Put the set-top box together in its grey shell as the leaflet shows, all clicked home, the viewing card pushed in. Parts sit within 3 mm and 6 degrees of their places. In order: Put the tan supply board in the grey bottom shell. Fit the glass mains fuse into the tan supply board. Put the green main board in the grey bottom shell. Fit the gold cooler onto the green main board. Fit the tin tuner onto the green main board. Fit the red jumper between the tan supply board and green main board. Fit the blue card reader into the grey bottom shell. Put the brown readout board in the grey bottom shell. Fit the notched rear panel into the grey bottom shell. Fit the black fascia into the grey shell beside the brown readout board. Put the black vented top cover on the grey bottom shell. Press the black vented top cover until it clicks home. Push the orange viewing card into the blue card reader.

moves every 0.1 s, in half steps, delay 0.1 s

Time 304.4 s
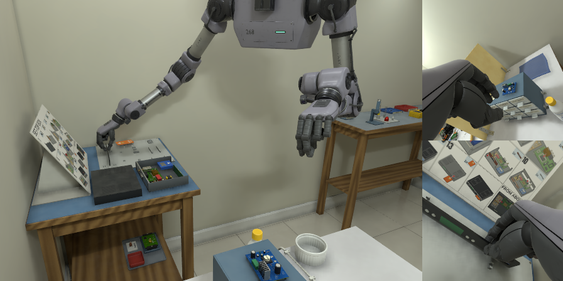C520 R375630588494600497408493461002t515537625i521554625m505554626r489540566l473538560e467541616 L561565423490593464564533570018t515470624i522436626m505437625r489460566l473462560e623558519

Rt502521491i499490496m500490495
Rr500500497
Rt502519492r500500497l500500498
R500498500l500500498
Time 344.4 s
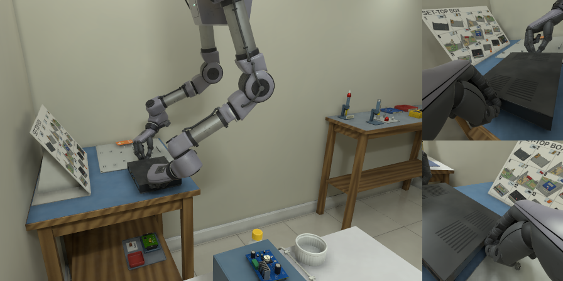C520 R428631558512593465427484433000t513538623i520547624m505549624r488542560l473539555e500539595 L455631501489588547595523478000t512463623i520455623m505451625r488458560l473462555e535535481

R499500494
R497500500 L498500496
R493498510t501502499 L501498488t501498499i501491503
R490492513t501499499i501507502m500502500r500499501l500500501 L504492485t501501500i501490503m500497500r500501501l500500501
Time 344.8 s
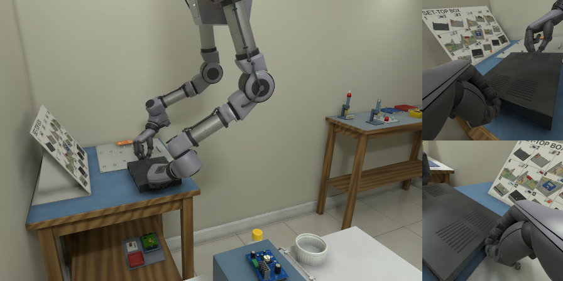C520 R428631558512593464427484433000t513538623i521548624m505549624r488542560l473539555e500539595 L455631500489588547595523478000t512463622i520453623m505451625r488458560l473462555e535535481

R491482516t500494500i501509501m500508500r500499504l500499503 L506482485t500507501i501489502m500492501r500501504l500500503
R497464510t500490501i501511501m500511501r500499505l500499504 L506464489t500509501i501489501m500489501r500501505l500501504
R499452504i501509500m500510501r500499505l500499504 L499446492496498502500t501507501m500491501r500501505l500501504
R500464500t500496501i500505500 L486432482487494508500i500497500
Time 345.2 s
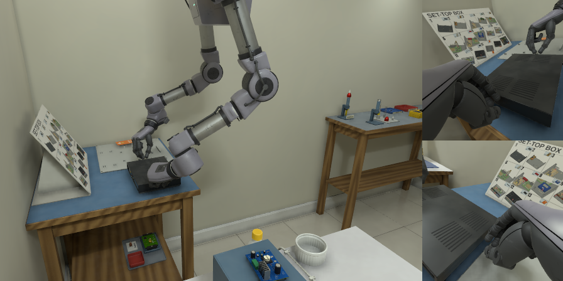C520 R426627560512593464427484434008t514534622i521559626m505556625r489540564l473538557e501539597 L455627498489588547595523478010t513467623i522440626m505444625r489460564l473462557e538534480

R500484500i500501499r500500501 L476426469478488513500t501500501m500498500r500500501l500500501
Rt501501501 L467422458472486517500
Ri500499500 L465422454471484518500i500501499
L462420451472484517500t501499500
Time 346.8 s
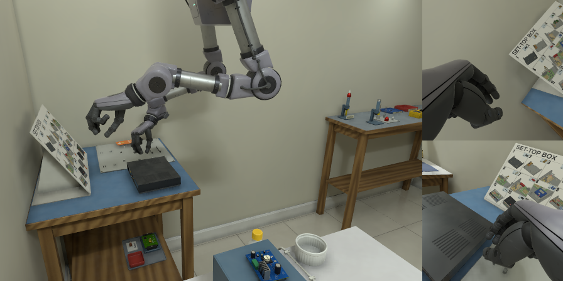C520 R426622560512593464427484434014t515533624i522562625m505561625r489540566l473537560e504538598 L422563454464593493593536497015t515468624i522438625m505439626r489460566l473463560e538534479

L453438442490488497500
L458444449491490498500
L465452456491490498500
L478470473493494500500
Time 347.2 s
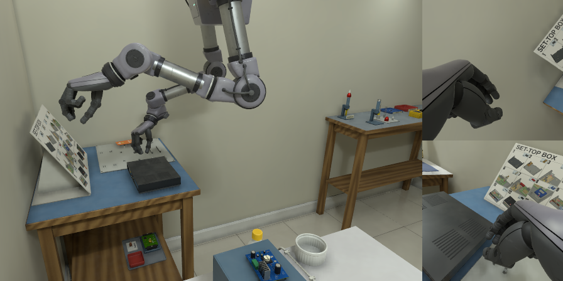C520 R426622560512593464427484434014t515533624i522562625m505561625r489540566l473537560e504538598 L412549442467593485594533503015t515468624i522438625m505439626r489460566l473463560e525538466

hold
hold
hold
hold
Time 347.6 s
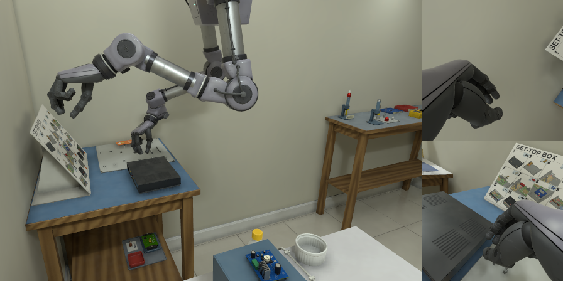C520 R426622560512593464427484434014t515533624i522562625m505561625r489540566l473537560e504538598 L410545438468593481594533505015t515468624i522438625m505439626r489460566l473463560e521538463

hold
Rt500498501i500502501
Rt500489502i501512502m500493494
Rt500474502i503528502m500482476
Rt500463499i503537499m500484461
Rt500465497i503531497m500491462
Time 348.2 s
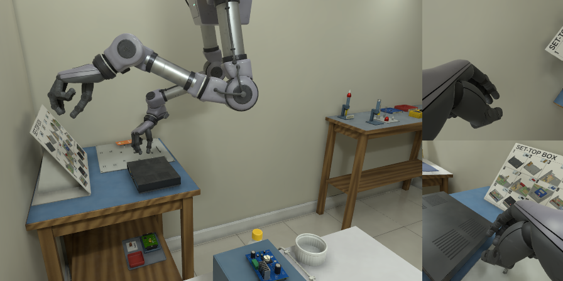C520 R426622560512593464427484434026t515523626i523574628m505553618r489540566l473537560e504538598 L410545438468593481594533505015t515468624i522438625m505439626r489460566l473463560e521538464

Rm500499474
Rm500500487
Rm500500494
Rm500500497
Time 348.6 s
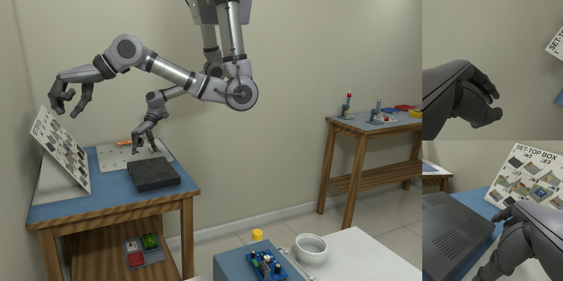C520 R426622560512593464427484434071t515489623i526604625m505544577r489540566l473537560e504538598 L410545438468593481594533505015t515468624i522438625m505439626r489460566l473463560e521538464

R496494509504502505500t501501500
R488484523509506514500i500499500
R481480536516508522500
R475482544521510528500
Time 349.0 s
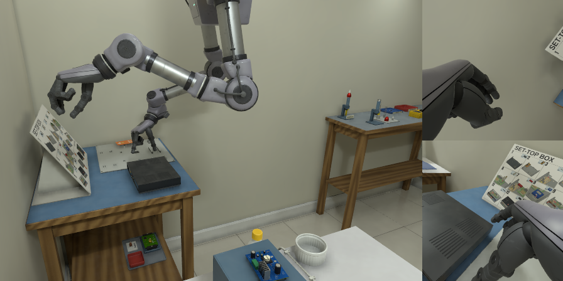C520 R425621562507594466427482434070t515489623i526604625m505544574r489540566l473537560e506538599 L409545438468593481594533504015t515468624i522438625m505439626r489460566l473463560e521538464

R470488550522512531500i500501500
R470492553522512531500
R464492561523512532500
R458492569523514530500
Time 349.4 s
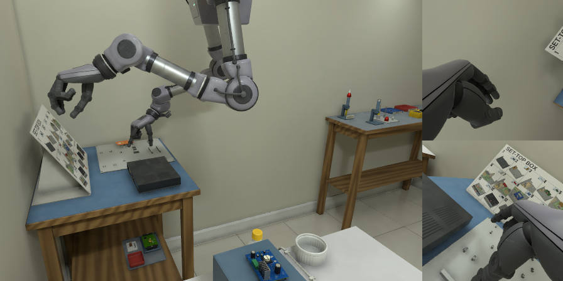C520 R418618573486597481426477437070t515489623i526605625m505544574r489540566l473537560e512536601 L410545438468593481594533504015t515468624i522438625m505439626r489460566l473463560e521538464

R450496580522516524500
R443498590520516517500
R436502595515516506500
R433506600512516494500
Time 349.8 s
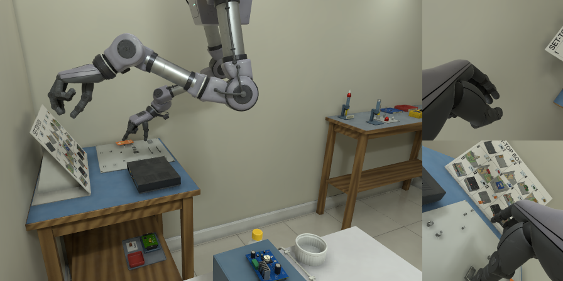C520 R408617590468595498424473441070t515489623i526604625m505544574r489540566l473537560e510535607 L410545438468593481594533504015t515468624i522438625m505439626r489460566l473463560e521538464

R432512597511514486500
R431516596513514480500
R432520594514516475500
R438524586515516476500
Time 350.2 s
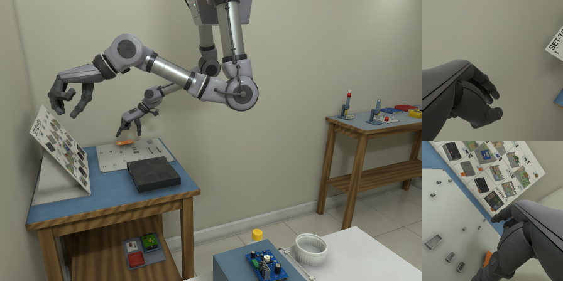C520 R395619610476597509417484447070t515489623i526604625m505544574r489540566l473537560e495536614 L410545438468593481594533504015t515468624i522438625m505439626r489460566l473463560e521538464

R455522564513512482500
R479514532
R497506508502502497500
hold
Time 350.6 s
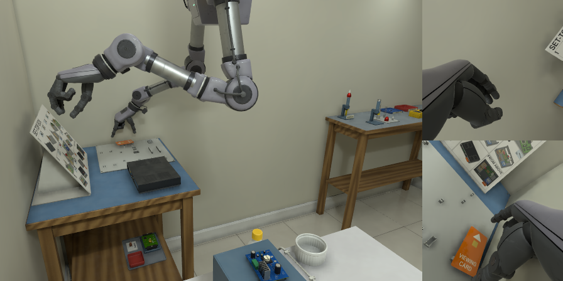C520 R385623624489598517411498454070t515489623i526604625m505544574r489540566l473537560e481536615 L409545438468593481594534505015t515468624i522438625m505439626r489460566l473463560e521538464

hold
hold
hold
R500500497
hold
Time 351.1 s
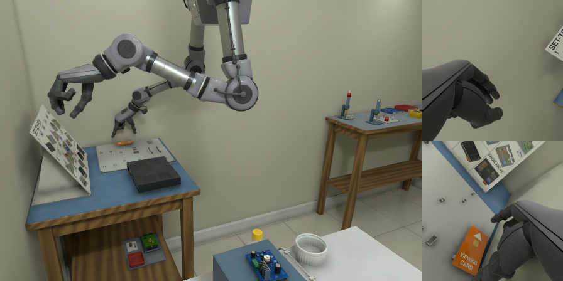C520 R386623624489598518411499454070t515489623i526604625m505544574r489540566l473537560e481536615 L410545438468593481594533505015t515468624i522438625m505439626r489460566l473463560e521538464

hold
hold
R500520500
R502540501501500498500
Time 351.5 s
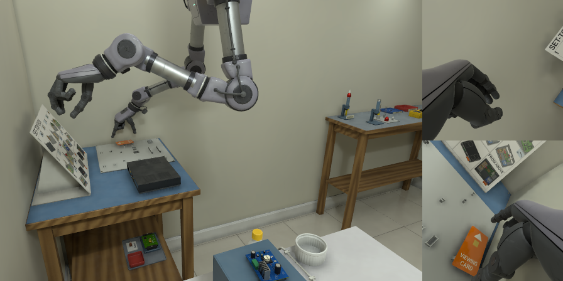C520 R386623624489598518411499454070t515489623i526604625m505544574r489540566l473537560e481536615 L410545438468593481594533505015t515468624i522438625m505439626r489460566l473463560e521538464

R500548500
R500544500t500507501i500498500
R499532502t500510501i500495501
R500518500i499495501
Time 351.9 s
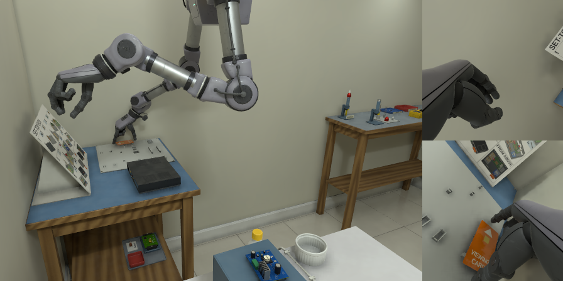C520 R386633624490598518411499454066t516492624i526603625m505544574r489540566l473537560e474536612 L410545438468593481594533505015t515468624i522438625m505439626r489460566l473463560e521538464

R502508501t499507500i499494500
Rt499507500i499495500
Rt500507500i500498500
R500500500t501506501i500497501m500500499r500500499
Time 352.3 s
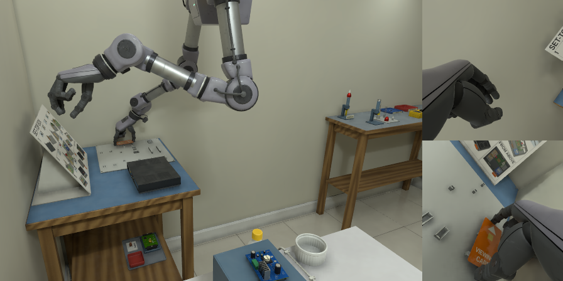C520 R386634624490598518411500454055t515501624i525598625m505544574r489540566l473537560e472536611 L410545438468593481594533505015t515468624i522438625m505439626r489460566l473463560e521538464

Rt501507501i499494502m500500497r500500497l500500498
Rt501505501i499492502
Rt500507500i499491501m500500497r500500497l500500497
Rm500500497r500500497
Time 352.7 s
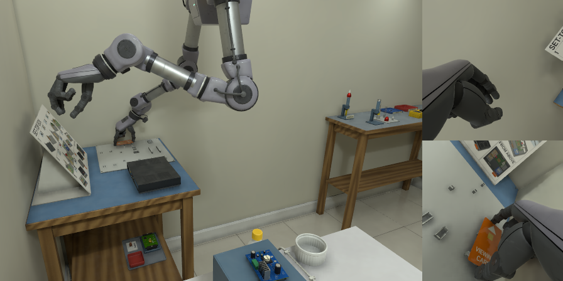C520 R386634624490598518411500454054t515502624i525598626m505544572r489540563l473537558e472536611 L410545438468593481594533505015t515468624i522438625m505439626r489460566l473463560e521538464

hold
Rt502509501i500494501m500500497r500501497l500500498
hold
hold
R500494500t501508500m500500498r500501499l500501499
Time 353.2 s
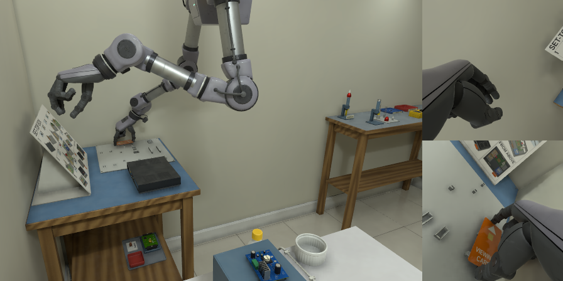C520 R386634624490598518411500454054t515502624i525598626m505544568r488541560l473537555e472536611 L410545438468593481594533504015t515468624i522438625m505439626r489460566l473463560e521538464

R500484500
R500466500
R501450498
R513444482500502500500
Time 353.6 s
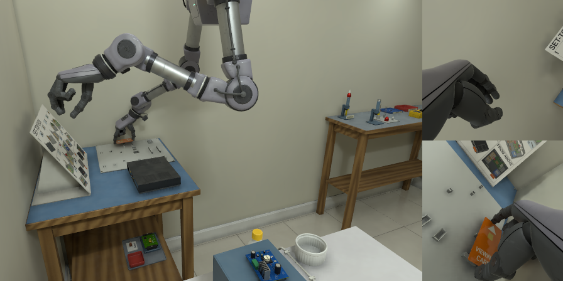C520 R386631624490598518411500454054t515502624i525598626m505544566r488542559l473538554e475536612 L410545438468593481594533505015t515468624i522438625m505439626r489460566l473463560e521538464

R529448464500504500500
R550462437499506502500
R563476420499508502500
R570488410500508500500
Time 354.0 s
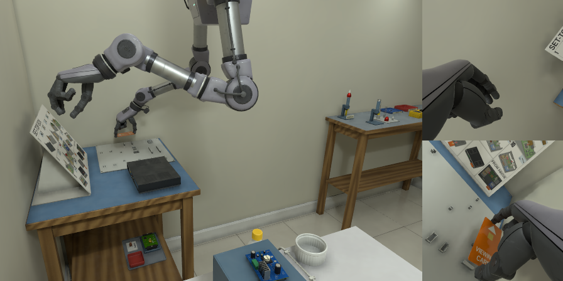C520 R391620617490598519410499456054t515502624i525598626m505544566r488542559l473538554e489537612 L409545438468593481594533505015t515468624i522438625m505439626r489460566l473463560e521538464

R572496407500508500500
R571506408500508500500
R572514411499510502500
R565524416499508502500
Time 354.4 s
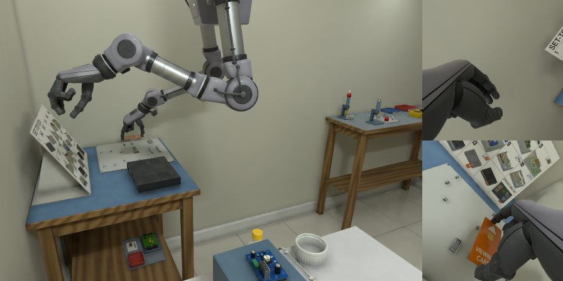C520 R406619599491598519408499461054t515502624i525598626m505544566r488542559l473538554e505538597 L410545438468593481594533505015t515468624i522438625m505439626r489460566l473463560e521538464

R556536429500506500500
R535550456
R515556484498502499500
R500538500
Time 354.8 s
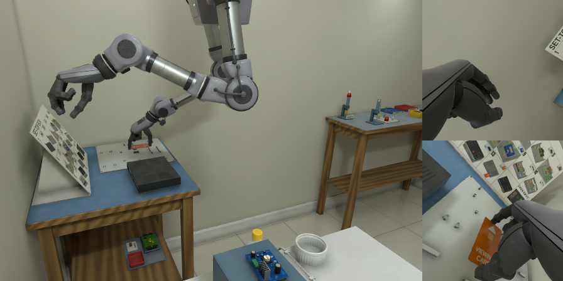C520 R417626584492598520406499466054t515502624i525598626m505544566r488542559l473538554e512537583 L410545438468593481594533504015t515468624i522438625m505439626r489460566l473463560e521538464

R499516502
hold
hold
hold
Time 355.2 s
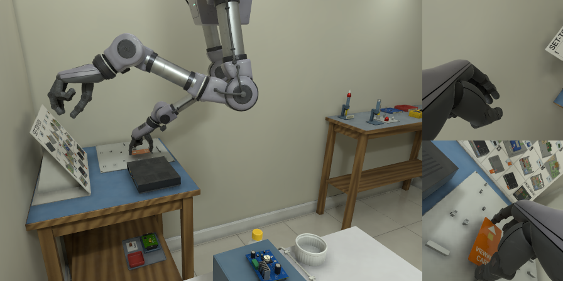C520 R417631584492598519406499466054t515502624i525598626m505544566r488542559l473538554e509538583 L410545438468593481594533505015t515468624i522438625m505439626r489460566l473463560e521538464

hold
hold
R499500502
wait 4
R502504501502500501500
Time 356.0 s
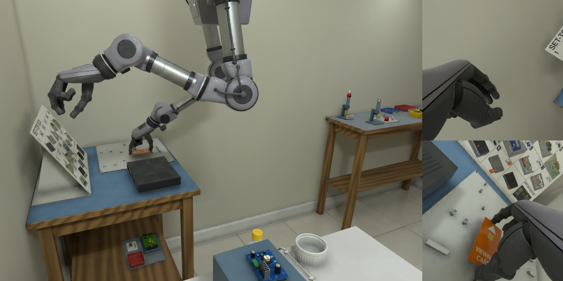C520 R417631584492598519406499466054t515502624i525598626m505544566r488542559l473538554e509538584 L410545438468593481594533504015t515468624i522438625m505439626r489460566l473463560e521538464

R503508500
R503510500
R501510498
R502510501502500501500
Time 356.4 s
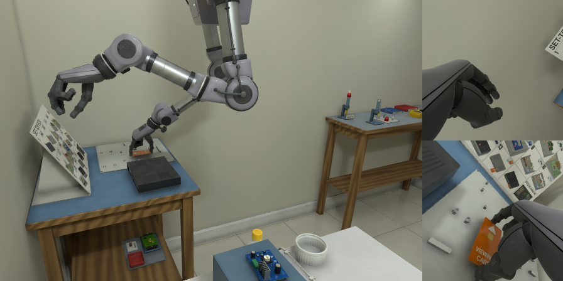C520 R418632584492598520406499466054t515502624i525598626m505544566r488542559l473538554e509538583 L410545438468593481594533504015t515468624i522438625m505439626r489460566l473463560e521538464

R503510500
R503510500
R500510500
R499510502502502501500
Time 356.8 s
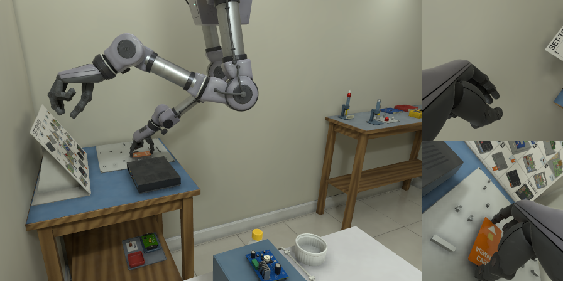C520 R418635584491598520406499466054t515502624i525598626m505544566r488542559l473538554e508538583 L410545438468593481594533504015t515468624i522438625m505439626r489460566l473463560e521538464

R500500500500500500500
hold
hold
hold
